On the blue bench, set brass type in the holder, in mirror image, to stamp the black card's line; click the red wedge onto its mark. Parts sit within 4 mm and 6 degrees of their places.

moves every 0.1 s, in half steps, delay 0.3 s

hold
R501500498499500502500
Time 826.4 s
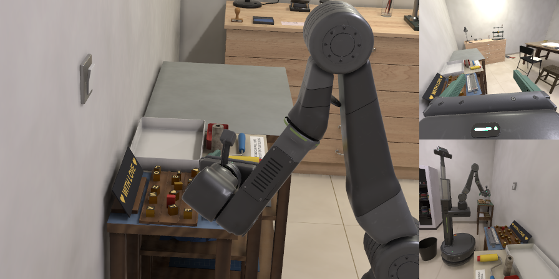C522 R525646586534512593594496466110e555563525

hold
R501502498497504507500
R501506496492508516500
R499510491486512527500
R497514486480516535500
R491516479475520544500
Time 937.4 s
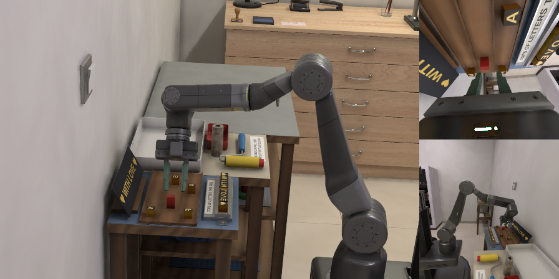C522 R484707662498584445600500496033e568625665

R501506498
R501512498
R503518499
R502518501
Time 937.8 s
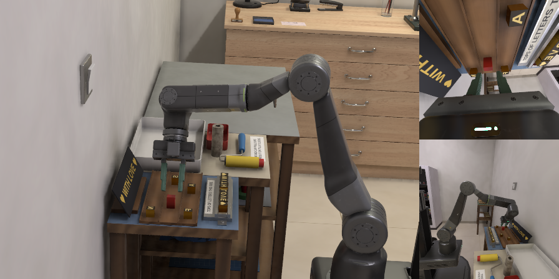C522 R484707663498584445600500496033e568625665

R502514501
R503510499
R503504499
hold
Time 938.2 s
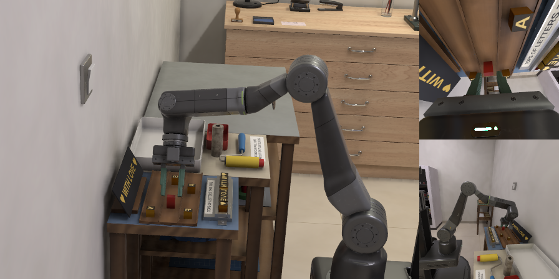C522 R483711663498584445600500496033e566626666

R502498501500500500467
hold
hold
hold
hold
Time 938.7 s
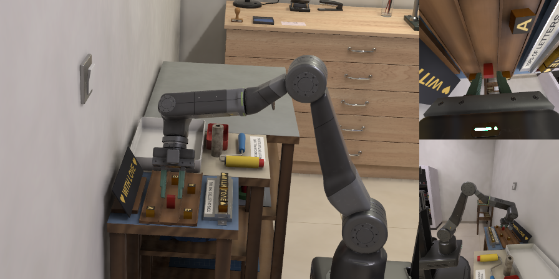C522 R484712663498584445600500496033e566626666

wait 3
R503486499
R503474499
R505460498
R510454497
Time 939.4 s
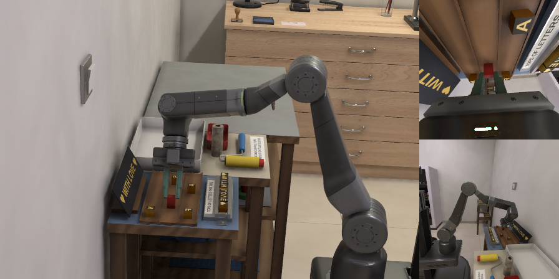C522 R484712663498584445600500496021e567626666

R531460492
R554476488
R584488480
R605496476
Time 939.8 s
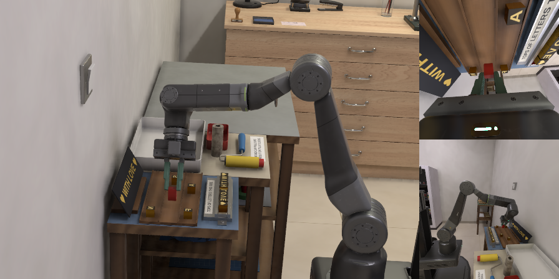C522 R485703662498584445600500496021e572623665

R612502476
R600506480
R572508484
R547508490
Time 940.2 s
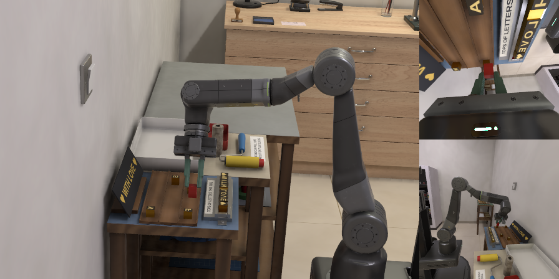C522 R504701658497584445600500496021e590617661

R521508495
R507504498
hold
hold
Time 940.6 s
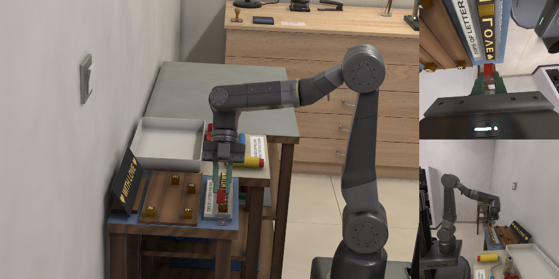C522 R518703655497584445600500496021e600616659

hold
hold
hold
R500500500
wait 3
R500506500
R500514500
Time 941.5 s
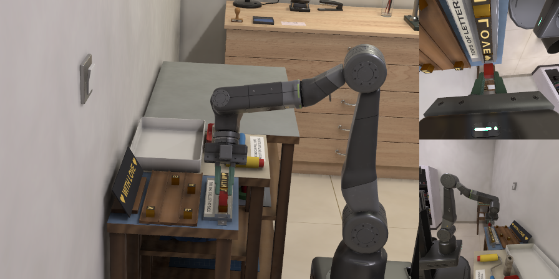C522 R518704655498584445600500496021e600616659

R503520499
R503520499
R500518500
R500516500
R500514500
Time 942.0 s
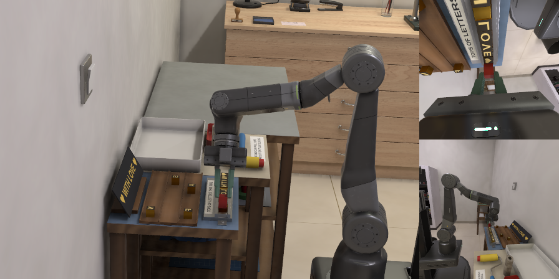C522 R518707655498584445600500496021e598616660

R500512500
R500508500
R500510500
R500512500
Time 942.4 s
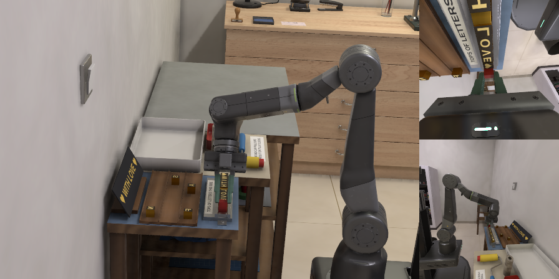C522 R518710655498584445600500496021e596616660

R500516500
R500518500
R501522498
hold
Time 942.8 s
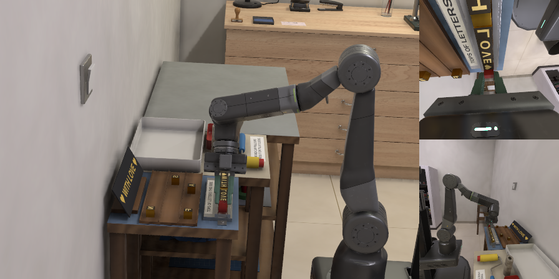C522 R518710655498583444600500496021e596616660

hold
R500514500
R500508500
R500502500
R500498500
R500496500
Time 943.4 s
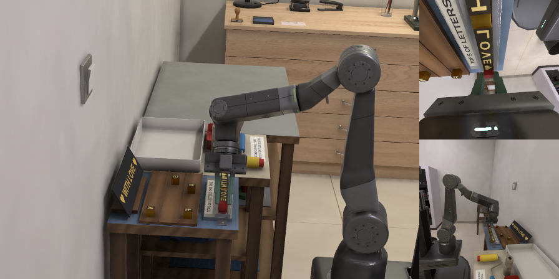C522 R518711655497583444600500496021e596616660

hold
hold
R500498500
R500500500502500501515
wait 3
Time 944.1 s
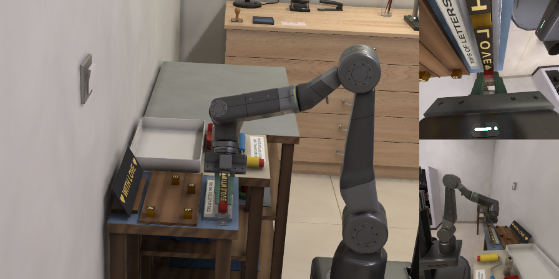C522 R518711655498584445600500496021e596616660

R502496501
R502482501
R502460501
R501430498500502500500
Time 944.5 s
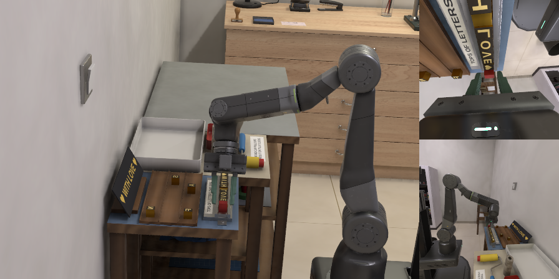C522 R518710655498584446600500496036e597616660

R500406500500504500534
R502408507501514498500
R501426515503530499500
R498456523506550500500
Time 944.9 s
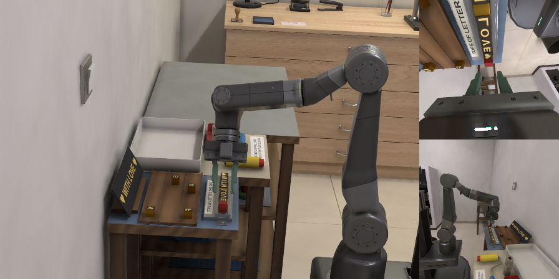C522 R518697655497584446600500495036e603615659

R499482532509568499500
R498496540508582495500
R498500544509588493500
R498502546509588493500
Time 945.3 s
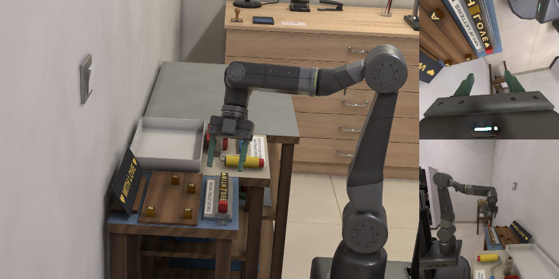C522 R518686660480586454592500461070e615615657

R498500544507584494500
R499500536505568493500
R501500526502550494500
R501502515501530496500
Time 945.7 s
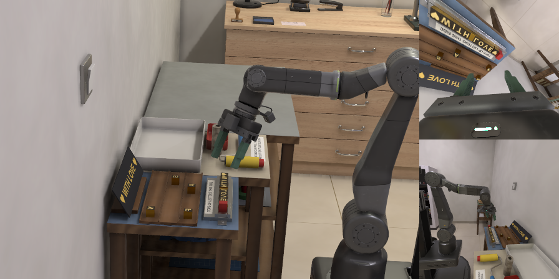C522 R517686670462590478550500414070e626616655

R500500506501516498500
R499500502
hold
hold
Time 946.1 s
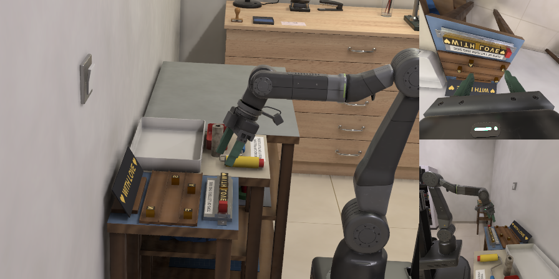C522 R517686674461591489526500403070e628616656

hold
hold
hold
hold
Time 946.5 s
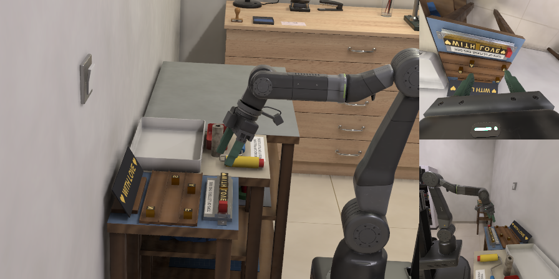C522 R517686674461591489526500403070e628616656

hold
hold
hold
hold
